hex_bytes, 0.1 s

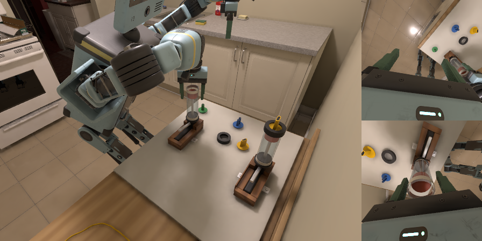R 31 452 693, -1 100 0, -99 -1 11, 70. L 207 279 947, 0 100 0, -21 0 -98, 110. Base. Camera 657, -2 64 76, 100 4 0

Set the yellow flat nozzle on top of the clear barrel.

8017FF70F8008008005C8800800800800800800000800800800
